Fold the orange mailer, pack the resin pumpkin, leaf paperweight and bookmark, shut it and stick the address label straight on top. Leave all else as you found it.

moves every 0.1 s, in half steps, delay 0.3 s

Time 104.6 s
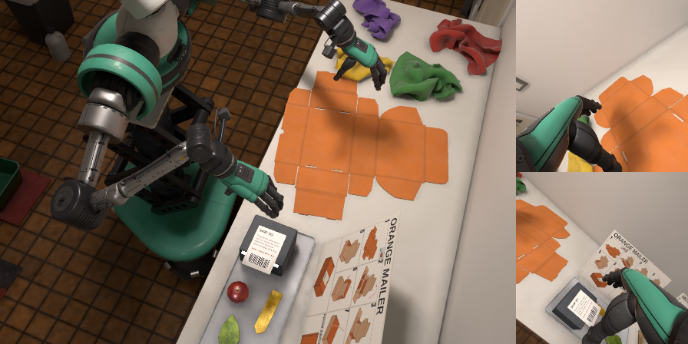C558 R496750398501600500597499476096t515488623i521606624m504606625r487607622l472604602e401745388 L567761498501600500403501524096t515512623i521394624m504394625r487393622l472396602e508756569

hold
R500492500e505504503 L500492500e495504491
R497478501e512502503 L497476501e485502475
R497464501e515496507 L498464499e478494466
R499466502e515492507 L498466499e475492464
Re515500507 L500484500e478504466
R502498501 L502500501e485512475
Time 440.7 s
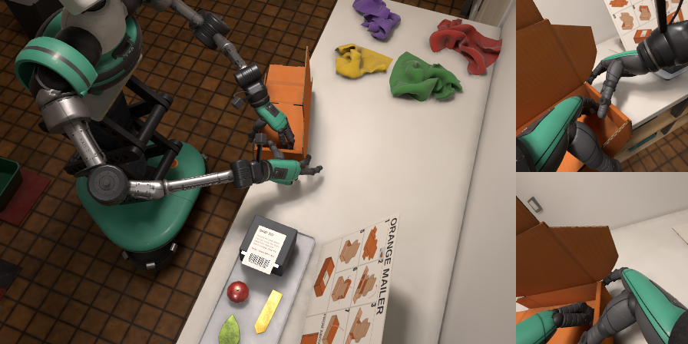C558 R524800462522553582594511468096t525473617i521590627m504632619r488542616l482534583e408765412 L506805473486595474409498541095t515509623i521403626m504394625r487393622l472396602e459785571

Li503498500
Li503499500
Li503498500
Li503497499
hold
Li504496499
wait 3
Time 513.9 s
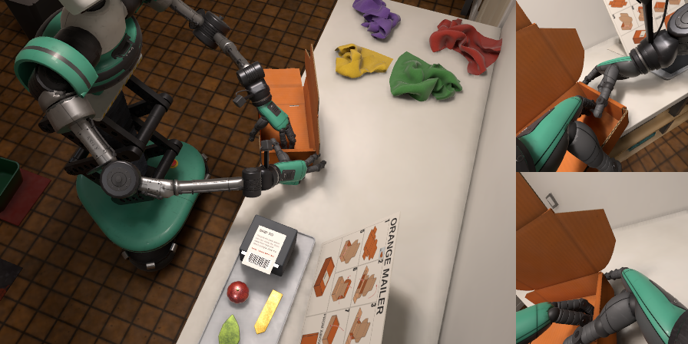C558 R526803464511550586598508483096t541476616i523611622m504632619r490537604l482534583e413770420 L507805474484595473410497543096t516509623i521394624m504394625r487393622l472396602e459785572

R491528514502496496500 L505504494
R492526516502498496500 L506504492
R493526519503500495500 L507506490
R493524521503500495500 L507506490
R492522523 L505508489i504492497
R493520525503498495500 L506508487
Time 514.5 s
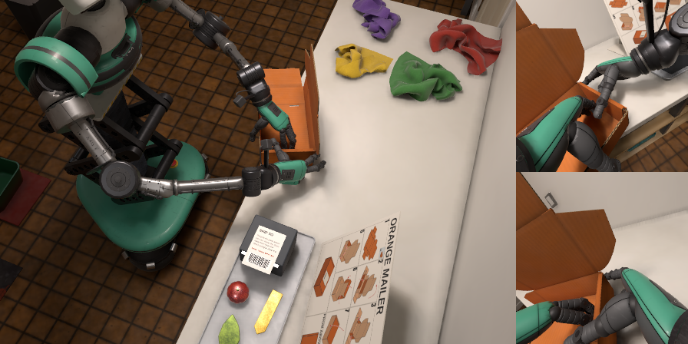C558 R526803464511550586598509482096t541476616i523611622m504632619r490537604l482534583e413769419 L507805473485595473410497542096t516508622i520396625m504394625r487393622l472396602e459785571

R494518528503500495500r500501503 L506510487i506490496
R494518528503500495500r500500504 L506510487i507489496
Ri499491503r500499503 Li507489496
Ri499489504 Li508488495
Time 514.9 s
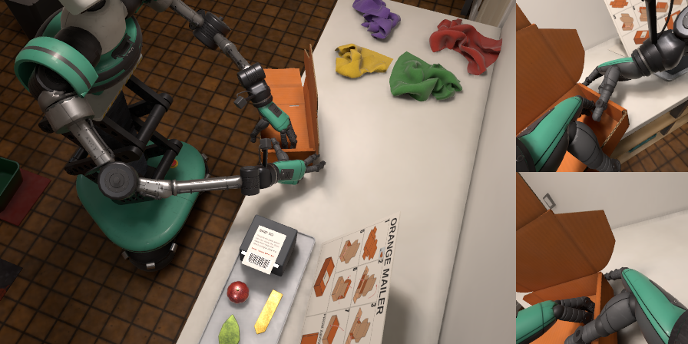C558 R525802465513550585598509480096t540477617i522610623m504632619r490539604l482534583e412769418 L508805473485595473409498542096t515508622i518398625m504394625r487393622l472396602e459785571

Ri499488504r500498503 Li509487495
Li509486494
R494518528 Li510485494
hold
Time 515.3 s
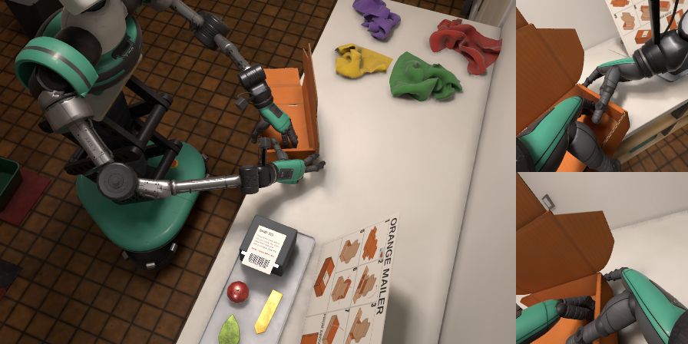C558 R526802465514550585597508479096t538478618i522608623m504632619r490538604l482534583e412769418 L508805472485595473409498541096t516508622i517398625m504394625r488393622l472396602e459785570

Li511484493
Li512484493
Li512483493
Li513482492
Li514482492
hold
Li515481491
Li516481491
L501506487
Li517480490
hold
Li518479489
hold
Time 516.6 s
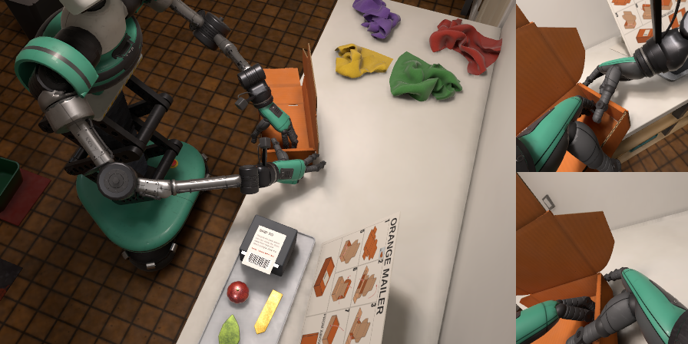C558 R526802465515550585597508479096t538477617i522607624m504632619r490538604l482534583e412769418 L508805473485595474408497540096t516508622i519397625m504394625r488393622l472396602e459785570

Li518479488
Li518478488
hold
Li519478487
Lt498500500i519477487
hold
Li519477486
Li519476486
hold
hold
Lt497499500i520476485
hold
hold
Li520475485
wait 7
Lt497499500
Li520475485
hold
hold
Li520476485
Li520476485
Li520477485
Li520477486
hold
hold
hold
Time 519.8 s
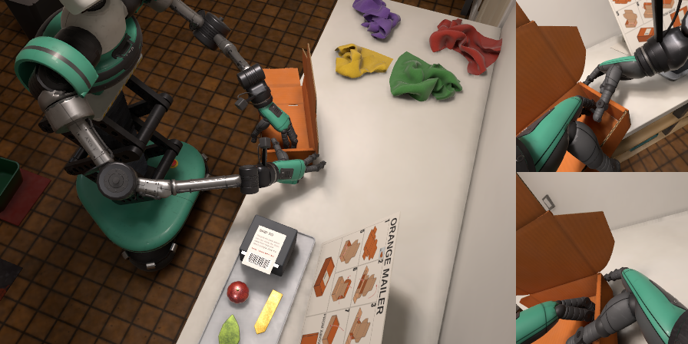C558 R526802465515551585597508479096t538477617i522607624m504632619r490538604l482534583e412769418 L508806473485595474408497539096t514509622i521396625m504394625r488393622l472396602e459785570

Li520478486
hold
hold
hold
hold
Lt498500500
hold
Li520478487
Lt499499500
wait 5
Li519478487
hold
hold
hold
Li519478487
hold
hold
hold
hold
R493518523 L500504485
R495516520 L501504487
R495516515 L501504489
R495514511 L499504488497510501500
R489514508504504497500 L497502488497516501500
R483514508504510497500 L493500486497520501500i516481488
R479516508502512496500 L492498485496522500500i514483489
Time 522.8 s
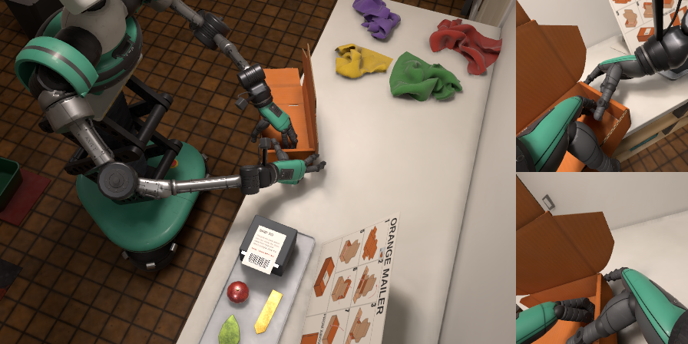C558 R526802464514550585597508479096t538477617i522607624m504632619r491537605l482534583e412769418 L508806474485595474408497540096t515508622i523395625m504394625r488393622l472396602e459785570

R476516509502512496500 L489498486496524498500i513484490
R477516511502512496500 L490498489496524498500i513485490
R476516513504512497500 L490498489496524500500i512486491
R477516511504514497500 L490498489496524500500i511487492
